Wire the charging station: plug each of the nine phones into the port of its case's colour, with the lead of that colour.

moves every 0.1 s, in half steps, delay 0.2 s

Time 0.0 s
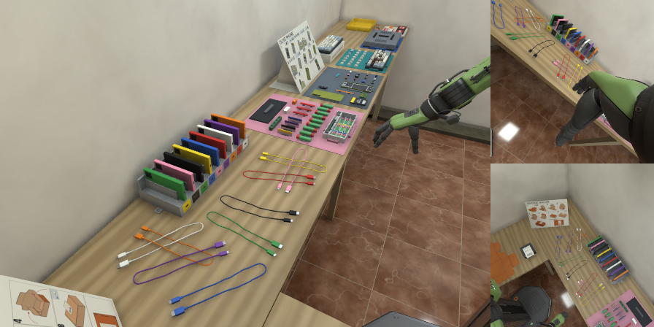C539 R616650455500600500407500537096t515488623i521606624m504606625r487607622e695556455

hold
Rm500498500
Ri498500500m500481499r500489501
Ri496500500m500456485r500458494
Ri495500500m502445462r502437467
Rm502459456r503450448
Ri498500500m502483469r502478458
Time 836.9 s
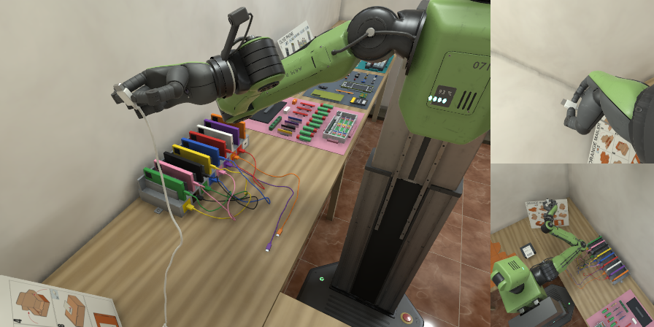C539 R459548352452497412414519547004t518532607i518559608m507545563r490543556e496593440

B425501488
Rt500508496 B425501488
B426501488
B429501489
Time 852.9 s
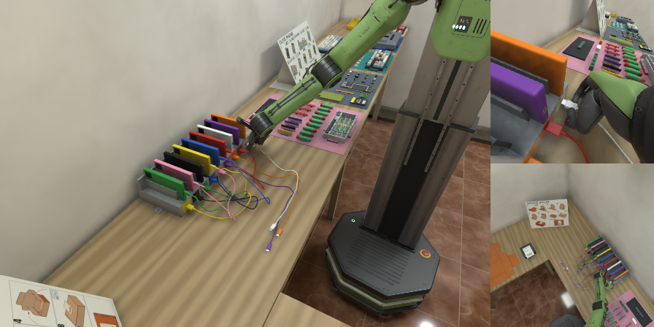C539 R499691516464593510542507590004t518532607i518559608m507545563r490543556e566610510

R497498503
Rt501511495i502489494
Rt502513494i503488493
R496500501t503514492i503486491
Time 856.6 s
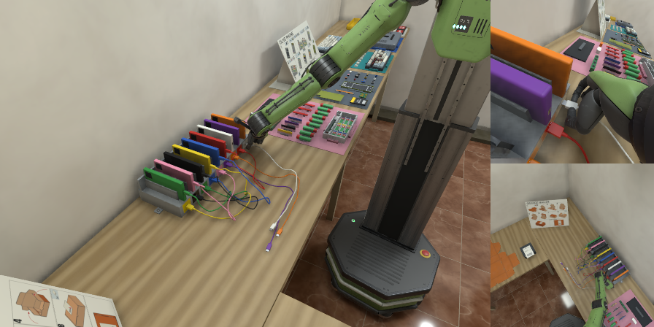C539 R499691517467594510542505591004t517533607i519559608m507545563r490543556e564609508

hold
hold
hold
hold
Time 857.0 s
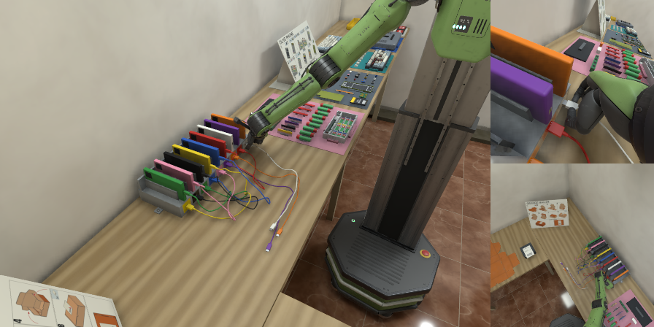C539 R499691517467594510542505591004t517533607i518559608m507545563r490543556e564609508

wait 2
Rt503521487i504480486
R494500502t504523486i505479485
Rt504524485i505478484
R493498503500502500500
hold
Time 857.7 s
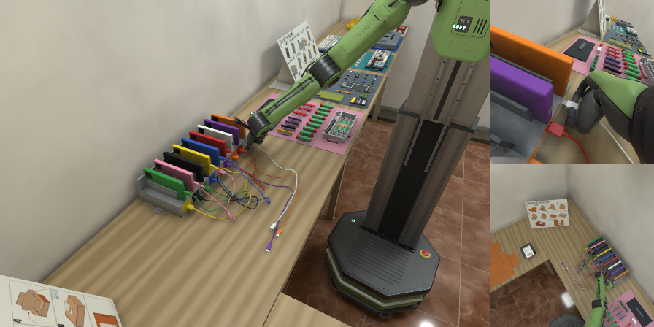C539 R499691517467594510542505591004t518533607i518559608m507545563r490543556e564608508

R491498506
hold
hold
hold
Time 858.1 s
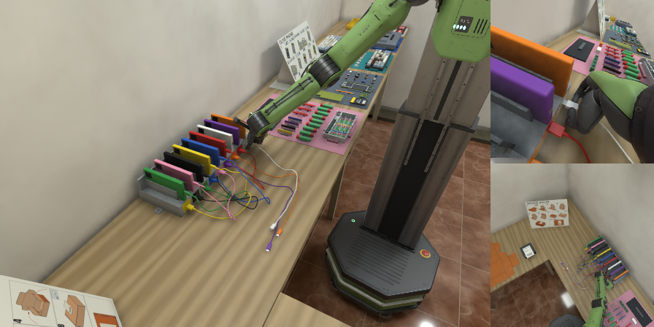C539 R499691517468594510542505590004t517533607i518559608m507545563r490543556e564608507

hold
hold
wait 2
R496500501
R498500501
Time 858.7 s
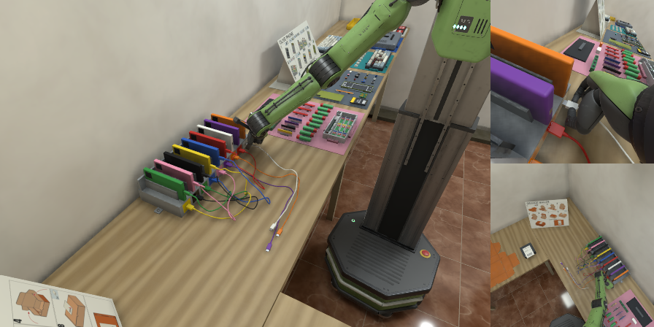C539 R499691517468594510542505590004t517533607i518559608m507545563r490543556e564608507

R502500499500498500500
R504500499
R504500499500500500500
R504500499t503522485i505480486
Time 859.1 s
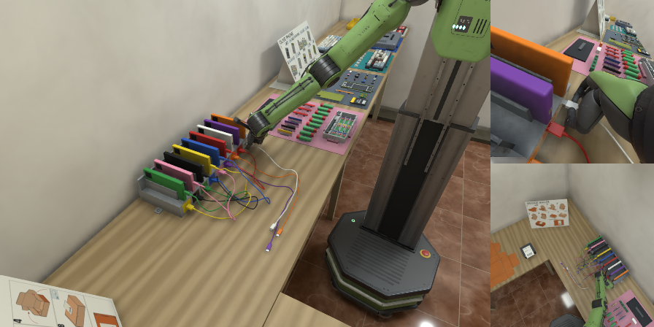C539 R499691517467594510541505591004t518533607i518559608m507545563r490543556e565609508

R504500499t502518489i504484490m500501499r500500499
R502502499t501514492i503487493m500501498r500501498
R500502500t500511494i502489494r500500499
R496500501m500499500
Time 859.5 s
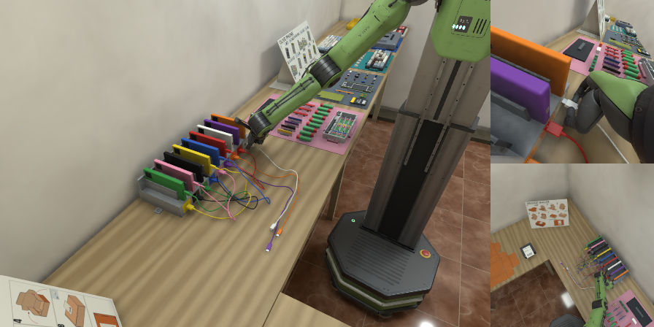C539 R499691517467594510542505591004t519533607i518559608m507545562r490543555e565609508

R496500501m500500501
R496500501
R495500504t501514492i503487492m500500501r500500501
R495498504t501516491i503485491
